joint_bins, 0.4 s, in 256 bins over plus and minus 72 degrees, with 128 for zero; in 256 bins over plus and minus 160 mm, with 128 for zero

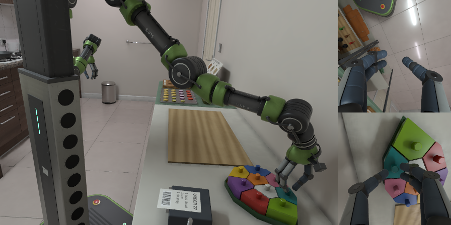R joints 85 43 42 25 -60 130, 167 -875 919, -9 7 -99, -72 68 11, 23, tips 0 -21 145, 12 19 147, -12 19 147. L joints 28 -6 128 -34 -107 -122, 348 412 1013, 2 -10 -99, -18 98 -10, 31, tips 0 25 145, 12 -24 146, -12 -24 146. Torso joints 725. Base. Camera -536 -914 1353, 75 56 -35, 61 -79 6

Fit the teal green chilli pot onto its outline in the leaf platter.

121 104 185 121 100 148 63 128 128 128 128 127 128 128 128 128 128 128 128 128 128 128 63 128 128 128 128 128 128 128 128 128 128 128 128 128
